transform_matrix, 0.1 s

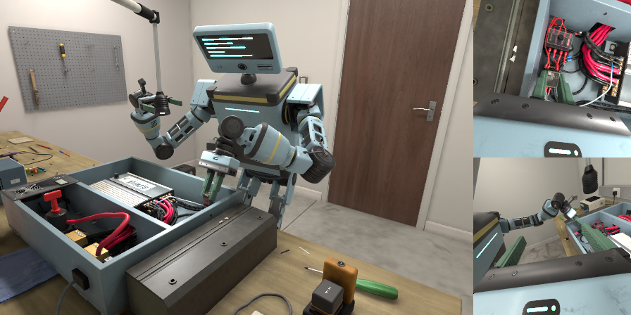R 409 -192 343, 19 98 -7, 97 -20 -11, 110. L 624 174 139, 50 -4 -87, -7 -100 0, 20. Camera 1232 655 502, -80 -51 -31, -54 84 1
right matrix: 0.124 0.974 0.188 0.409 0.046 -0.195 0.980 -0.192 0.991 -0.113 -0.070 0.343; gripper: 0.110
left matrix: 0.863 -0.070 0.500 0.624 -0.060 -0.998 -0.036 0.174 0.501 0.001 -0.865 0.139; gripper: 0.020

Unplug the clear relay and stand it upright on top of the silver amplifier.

right matrix: 0.124 0.974 0.188 0.410 0.047 -0.195 0.980 -0.192 0.991 -0.113 -0.070 0.343
left matrix: 0.859 -0.070 0.508 0.622 -0.061 -0.998 -0.035 0.170 0.509 -0.001 -0.861 0.140; gripper: 0.000
